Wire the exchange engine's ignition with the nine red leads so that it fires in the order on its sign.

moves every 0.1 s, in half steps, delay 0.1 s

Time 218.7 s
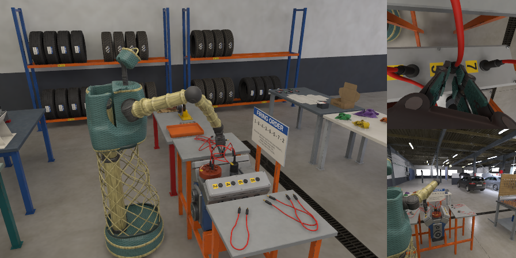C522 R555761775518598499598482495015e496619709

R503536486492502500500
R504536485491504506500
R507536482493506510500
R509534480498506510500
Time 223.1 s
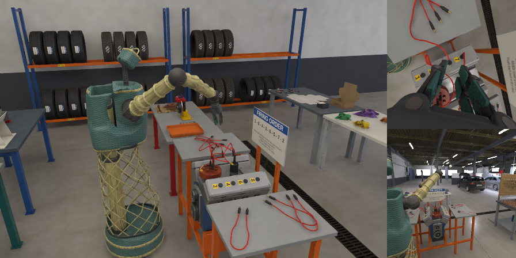C522 R546693787521597508587485453028e470586695

R498464549524544502500
R498484558525544503500
R496500562527544505500
R496514568527544505500e512488541
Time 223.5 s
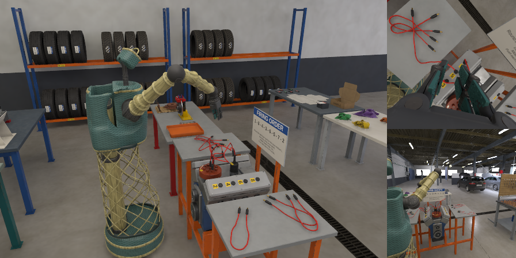C522 R545687798524595518567497425028e468581699

R495522572527546505500e515486550
R493528571527544507500e516486557
R495532569528542509500e515484561
R496536565528542509500e513486565
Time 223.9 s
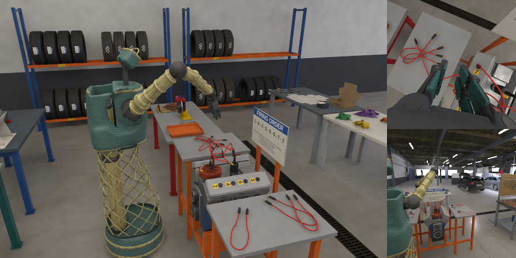C522 R544692813527592528538516409028e471577710

R493538565530542510500e514486572
R495540564528542512500e511484581
R495542564529542513500
R495544564529542513500
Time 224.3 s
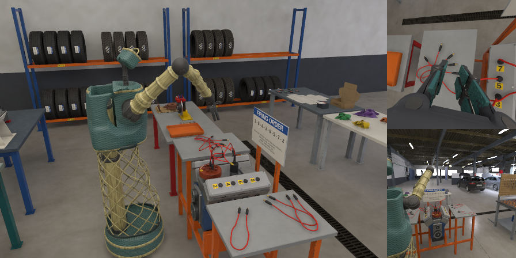C522 R544701828531587539502540408028e474573731

R493544565529540516500
R495542564529540516500
R495540561531538517500
R495542561531538520500
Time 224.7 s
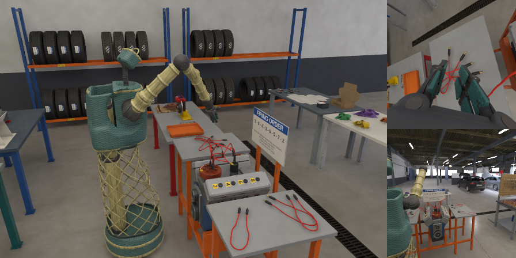C522 R543709840533582547474556421028e475571750

R496544562531538520500
R498542564531538520500
R495542564532536522500e522534563
R493540562532534522500e528542546
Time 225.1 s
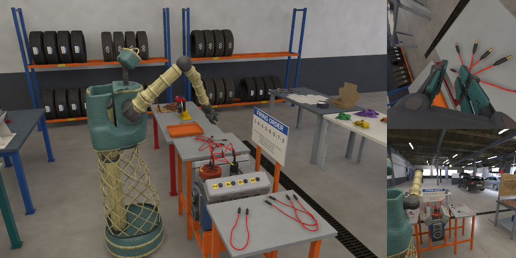C522 R543718854535575555445565447028e478576766

R495540561531534523500e533548532
R496542562532534525500e539556520
R495542564534532526500e544564513
R495542564532530527500e545568504
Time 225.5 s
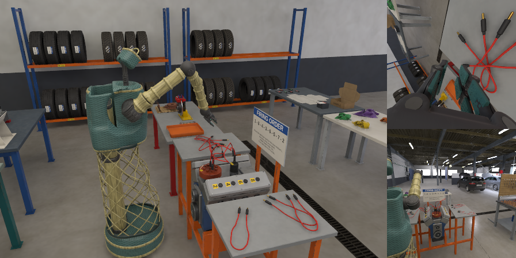C522 R542727867538568563424561479028e485586774

R493538562532528527500e545572498
R493538562533528529500
R495540564535528530500
R496542565535528530500
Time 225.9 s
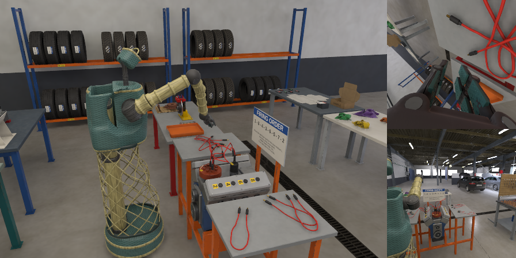C522 R541735881539560570411545511028e495601775

R496542562535526530500
R493542556532522530500e540606481
R496544548529520527500
R497548537524516522500
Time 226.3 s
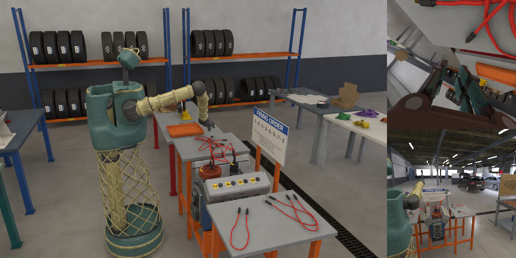C522 R540746895540550576409515538028e506629772

R497552525520512517500
R497550514515508513500
R499542504510506507500
R500528500506502503500
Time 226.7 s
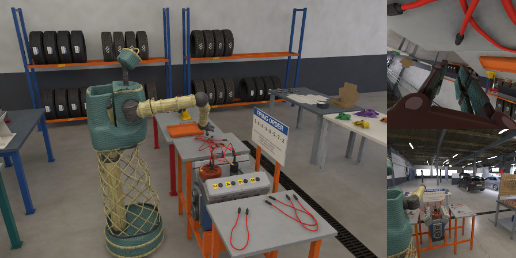C522 R540756899541546579411502545028e509643770

R499518501504500501500
R499510501
hold
hold
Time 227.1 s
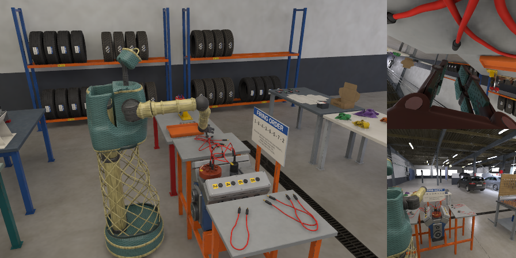C522 R540759899541545579411500546028e510651768

hold
R500508500494498503500
R504518501489498505500
R508530503481496510500e491470545
R508538503477492511500e486462561
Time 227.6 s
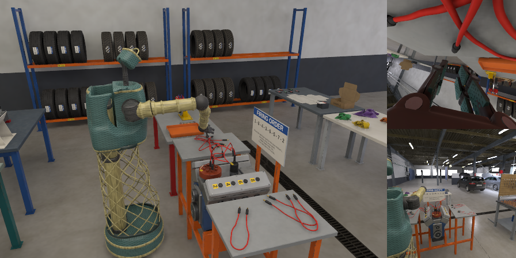C522 R541762899539550577411500545028e509648772

R507538502479494510500e488476554
R503534500484496507500e492494538
R501524499
R501512499497500500500
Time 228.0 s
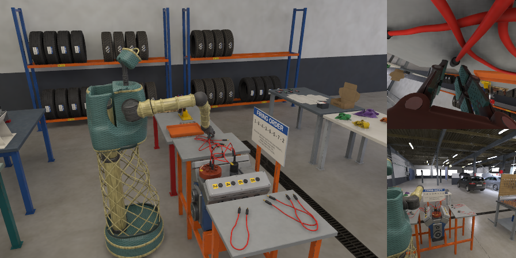C522 R542769899532562572409500541028e508645779

R500506500
hold
hold
hold
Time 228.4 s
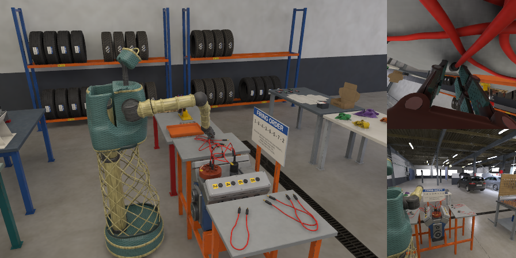C522 R542771899532563571409500541028e507646781

hold
hold
R499500501500500500472
hold
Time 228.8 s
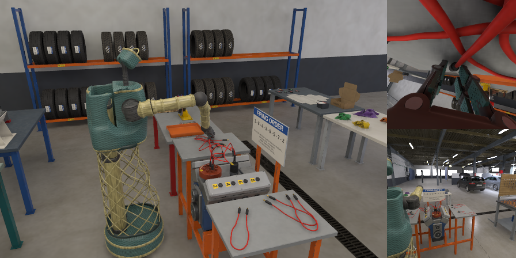C522 R542771899532563571409500541028e507646781

R500500500
hold
hold
hold
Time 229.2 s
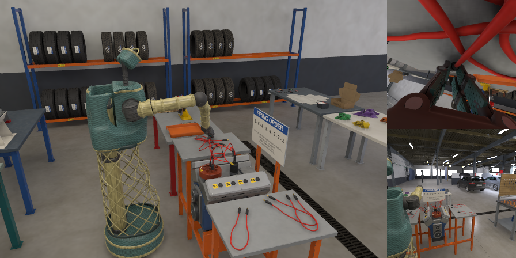C522 R542771899532563571409500541015e507646781

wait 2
R500490500
R500480497
R500462489497500503500
R500448477493500504500
R503434458489500505500
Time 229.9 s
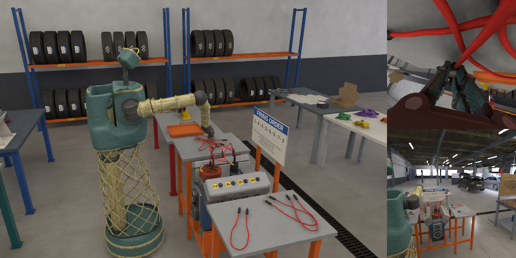C522 R542767898532563571409500541015e507642780

R504426438484500507500
R504424418480500511500
R506424402477500514500
R507428398477502514500
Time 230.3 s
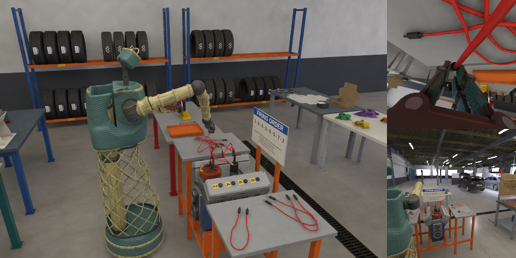C522 R543752886528571564409499542015e502619776

R509428397474502514500
R506430400474500514500
R506428402476500512500e444404485
R506428400476502512500e445414484
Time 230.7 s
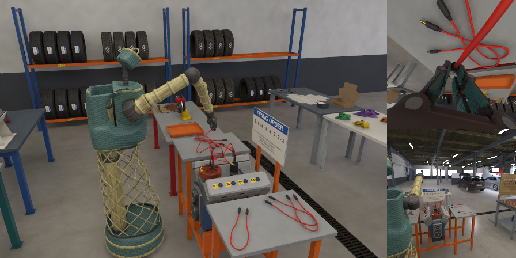C522 R544734862520584550410497543015e489591770

R507428395474502514500
R507428395474502514500
R507426395474500514500
R504426398474500514500e446440491
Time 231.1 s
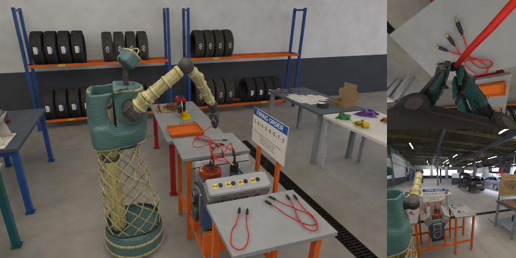C522 R545721842514592537410496544015e480578766

R506426397473502512500e449446491
R507430395473502512500e453454492
R507434393474502514500
R507444390476502512500
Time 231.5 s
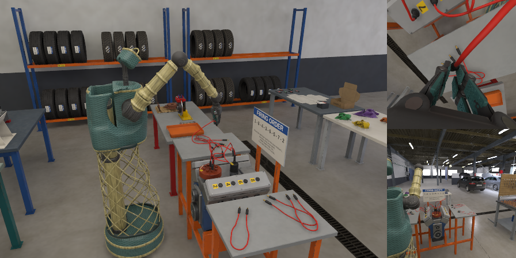C522 R546704817504598518411496546015e467565762

R507452384474502511500
R508464381473500512500e482486495
R508474376473500512500e492492491
R509480374474502511500e496496496
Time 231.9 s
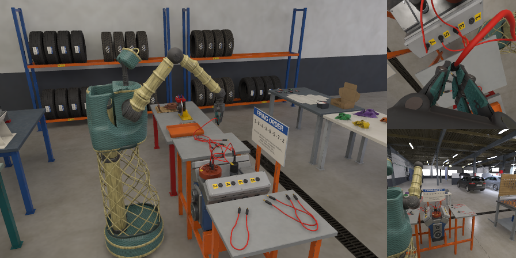C522 R547695796497600503412496547015e463561760

R509480371474502511500e499498499
R506484374473502512500e504504501
R508486376473502512500e510508502
R508494376473500512500e514512503
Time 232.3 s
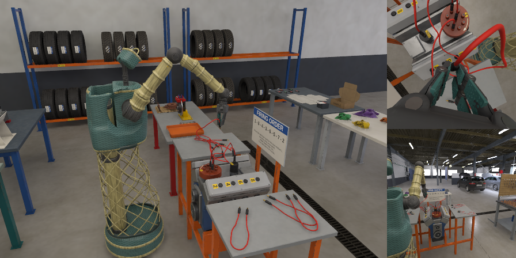C522 R548691769489598486413497549015e463560758

R506504377474500511500e520516503
R502522390479500510500e525522503
R497538408482500507500e531526503
R490556426486500505500e531530503
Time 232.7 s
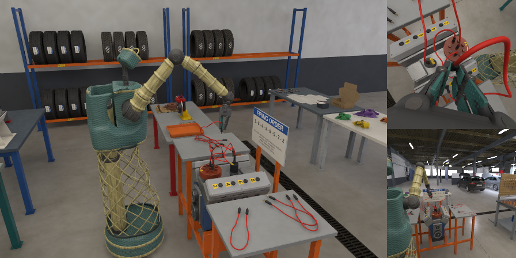C522 R550692744481594471414498550015e467563757

R485568442490500504500e533532502
R482578456e534534501
R479584461496500501500e535534499
R475588463e537538498
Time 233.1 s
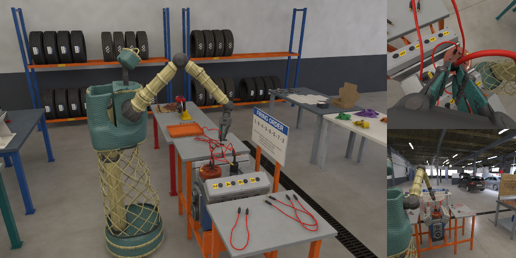C522 R546709729478591464414499551015e476572756

R477588464497498500500e538542496
R477586464497498500500e538544496
R477586464497500500500e538548496
R482574470497500500500e533544496
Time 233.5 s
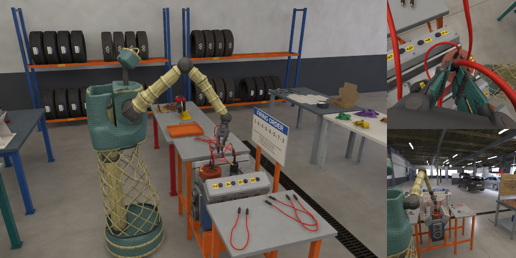C522 R541728721477590462414500551015e484582756

R485560476
R488540484
R492522491500500500500
R496510496
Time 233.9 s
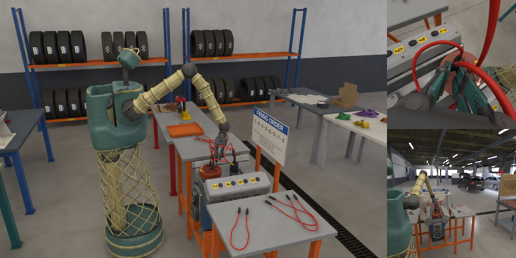C522 R538740716477589461414500551015e488588755

hold
hold
R499498501
hold
hold
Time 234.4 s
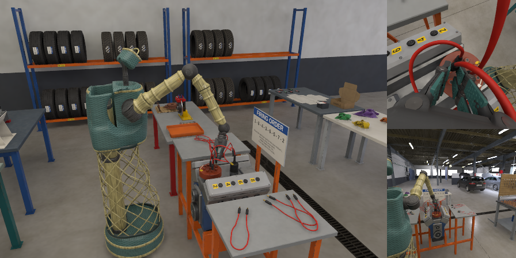C522 R538741716477589461414500551015e489588755

R500512503
R501526504
R501532504
R503528503
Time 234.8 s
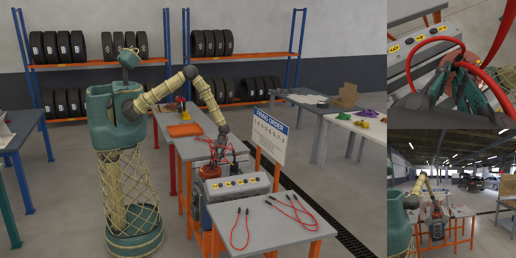C522 R538744716477589461414500551015e490590756

R501518501
R499508499
R497506497
R497506497
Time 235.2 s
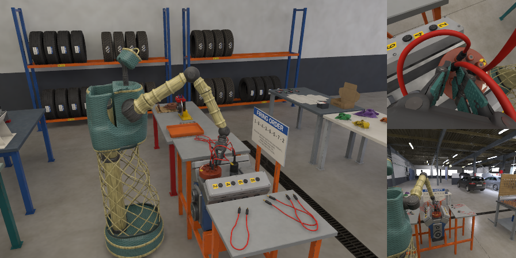C522 R539748716477589461414500551015e492594756

R499506499
R497506500
R497508500e504506499
R499508501e506508500
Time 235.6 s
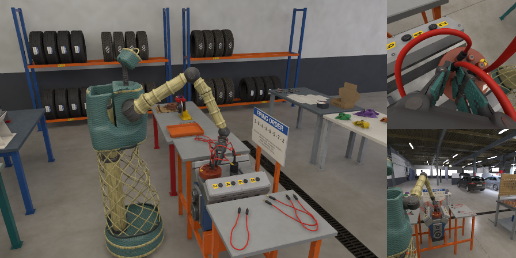C522 R538749716477589461414500551015e492594756

R499510501e504508501
Re503506500
hold
hold
R499520501
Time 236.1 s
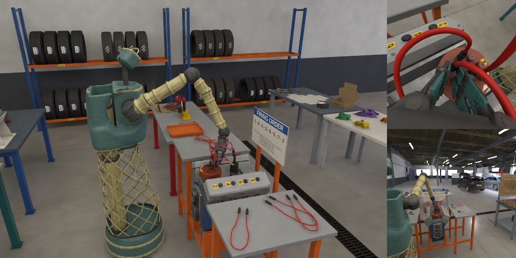C522 R539749716477589460414500551015e493595757

R497532500
R497538500
R497536500
R499540499506500503500
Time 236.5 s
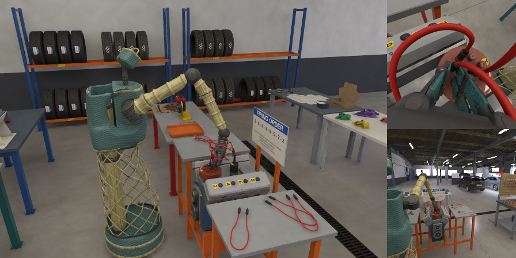C522 R539751716476588459414500551015e495598759

R500544497510500504500
R499542496511500497500e508514459
R494538497510500490500
R493536498503500489500
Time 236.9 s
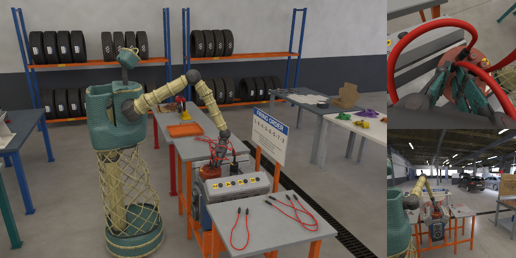C522 R539752716474588460414498551015e495599757

R494536503499500493500
R497536503499500499500
R499538501501500504500
R499536499506500506500
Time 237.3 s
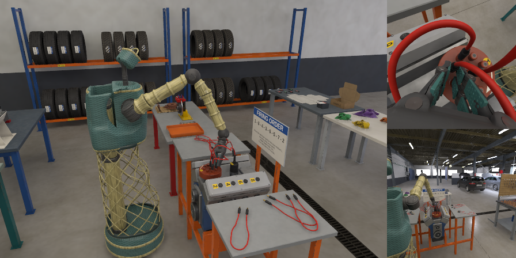C522 R539752716477588458414502550015e495599759

R500536497508502506500
R497536497508500500500
R494534497506500492500
R494536500503500489500
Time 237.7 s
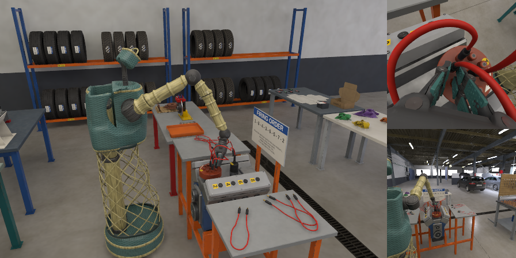C522 R539753716475588460414498551015e495599756

R494536503499500493500
R497536503499500499500
R499534501500500503500
R499524501
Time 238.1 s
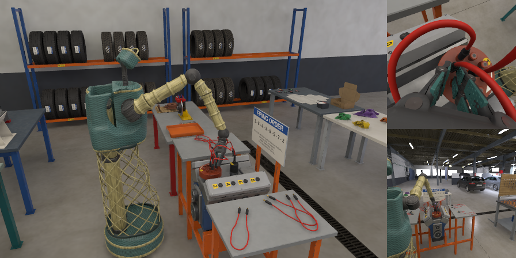C522 R538753716477588459414501550015e495598759

R499510499503502500500e500498483
R497502500504502499500e496492482
R497494500e496490490
Re497494500
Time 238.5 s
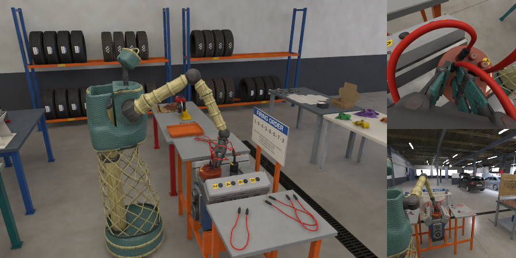C522 R539753716476589460414500551015e494597757

R499494501
R497494500
hold
hold
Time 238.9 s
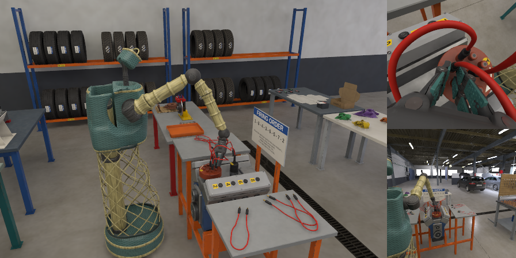C522 R539752716477589461414500551015e494597756

R500500500497510500500
R501508499497518500500
R501516499497522500500
R500526500500516500500
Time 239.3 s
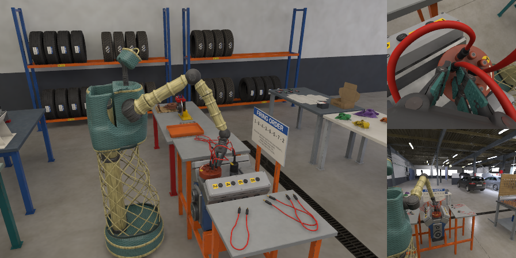C522 R539752716474589463417500556015e495598755

R494530503501476499500e506510509
R489536505500446500500e499502534
R494536500503486500500
R501536496506538500500
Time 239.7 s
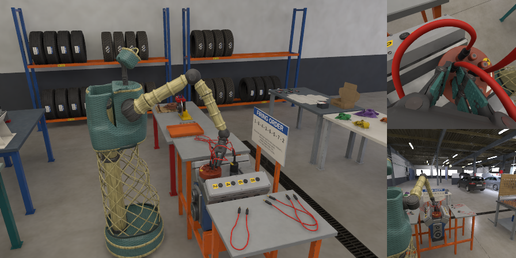C522 R538753716479588457411501545015e495598760

R499536496506510500500
R491536503500464500500e502506534
R496536501500490497500e508518509
R503536497503538497500e518530463
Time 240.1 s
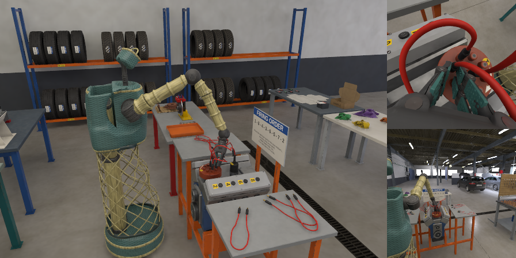C522 R538753716478588458411500546015e495598759

R500536497504510499500e510518485
R491536503500464500500e502506534
R496536501499492499500e510520513
R503534497503542497500e519534465
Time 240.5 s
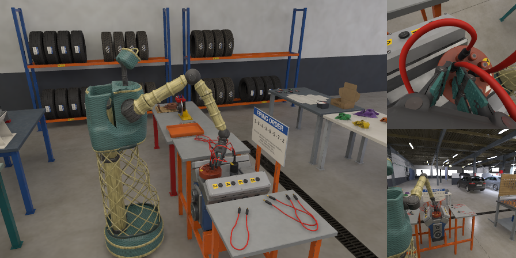C522 R538753716479588457410500544015e495598758

R503534497504530499500
R497534500500492500500
R504502501500500500500
hold
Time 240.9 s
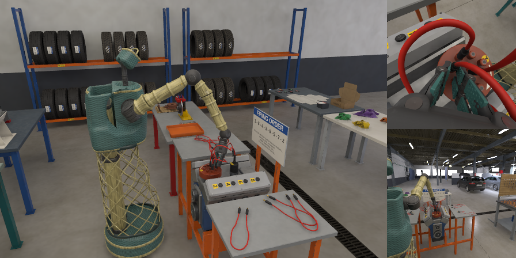C522 R539753716474589462416499554015e495599756

hold
hold
hold
hold
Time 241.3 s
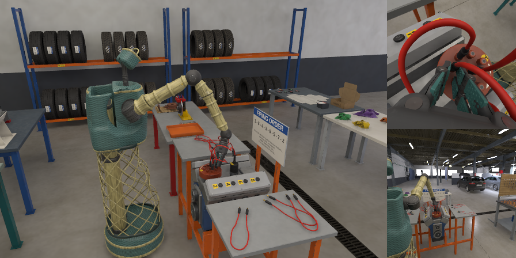C522 R539753716472589464419498558015e495599754

hold
R501500501499490496500
R499498501497480494500
R499496501e494490514
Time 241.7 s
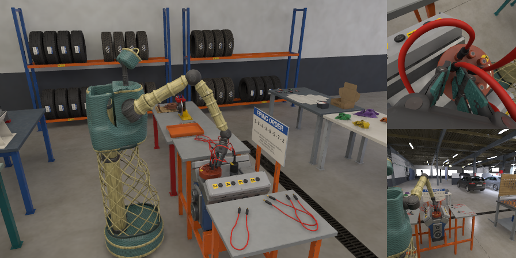C522 R539753716473589463418499557015e495598755

hold
hold
hold
R501496501497496497513
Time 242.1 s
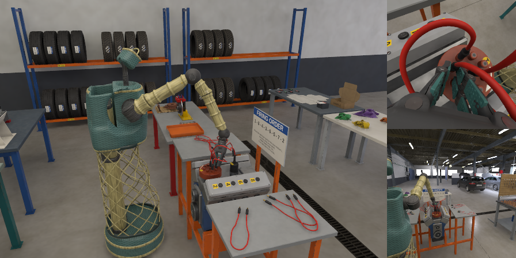C522 R539753716476589461414500552015e494597756

hold
hold
hold
hold
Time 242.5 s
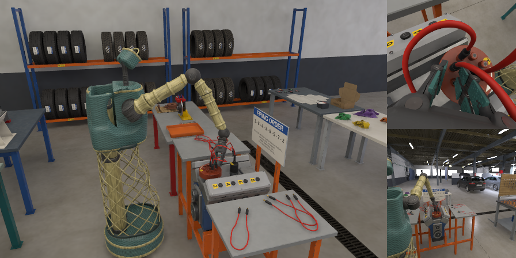C522 R539752716478589460414501551028e494597757

hold
R499502501500500500500
R499500501
R501490504
R504476510
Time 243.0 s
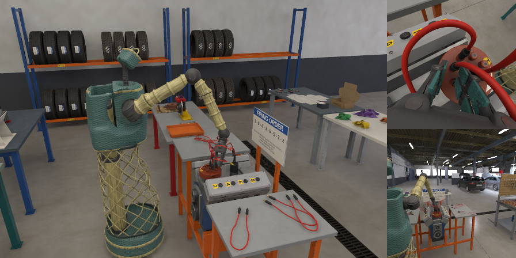C522 R539752716477589460414501551028e494596757

R508456520
R515436530e474460511
R521416539e466450511
R523402544e460444514
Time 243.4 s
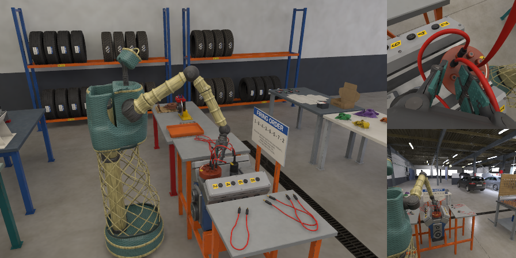C522 R541744720478589460414501550028e490591759

R525396548e459444515
R525396548e460448514
R523398547499498501500e460454514
R522404546500492503500e462458512
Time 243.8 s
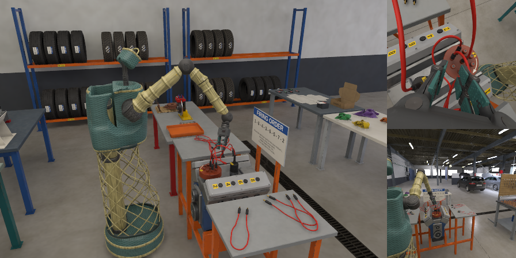C522 R547719731478589460413501550028e479576762

R516412546501482507500e464462509
R511418543501472510500e466464505
R506430541500464514500e467468501
R501438538501458516500e470472498
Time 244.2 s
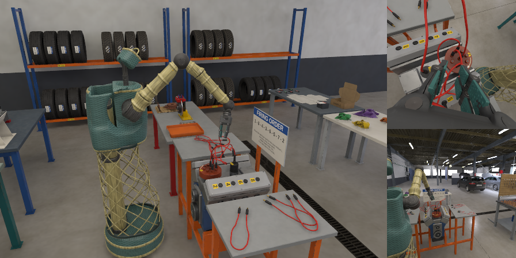C522 R550700740480588458407496536028e471568764

R501442541501452516500e469472497
R499448542501450518500e472474497
R499458548501450518500e480482500
R499472554500452517500e487488504
